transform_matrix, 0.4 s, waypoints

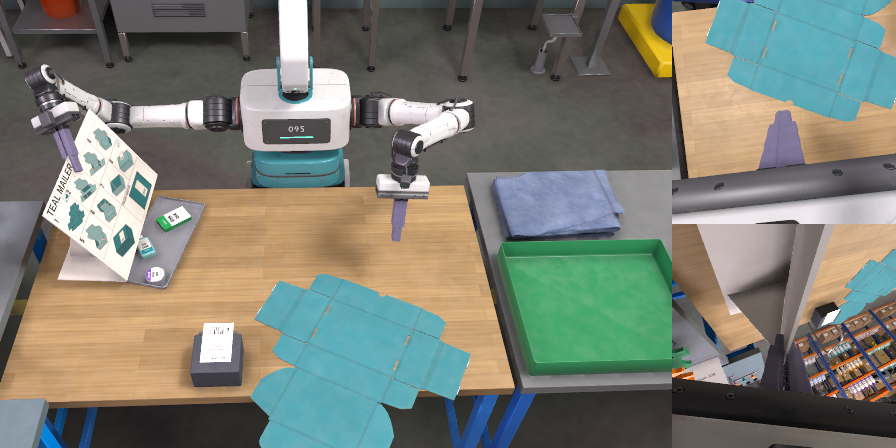R 339 -597 285, 69 32 -65, 7 86 50, 3. L 544 256 210, 33 -6 -94, 0 -100 7, 0. Base. Camera 1663 7 1491, -67 5 -74, 5 100 2
right matrix: -0.722 0.067 0.689 0.339 0.389 0.862 0.324 -0.597 -0.572 0.502 -0.648 0.285; gripper: 0.003
left matrix: 0.943 -0.001 0.333 0.544 0.022 -0.998 -0.064 0.256 0.332 0.068 -0.941 0.210; gripper: 0.000
base: 0.000 0.000 0.000

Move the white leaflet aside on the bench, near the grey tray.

right matrix: -0.637 0.217 0.739 0.322 0.512 0.836 0.196 -0.661 -0.576 0.504 -0.644 0.269
left matrix: 0.950 0.000 0.312 0.596 0.029 -0.996 -0.087 0.248 0.310 0.092 -0.946 0.138
